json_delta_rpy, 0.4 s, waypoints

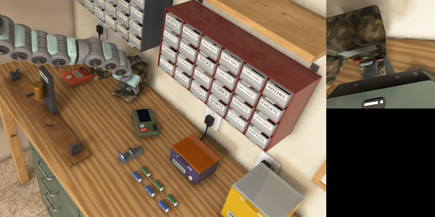R 741 -109 39, 47 17 -87, 35 -94 0, 23. Camera -26 -1030 1052, 54 50 -68, 75 -65 12

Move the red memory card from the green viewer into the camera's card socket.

{"arm": {"position": {"x": 1.1, "y": 0.0, "z": 1.2}, "grip": 0.35}}
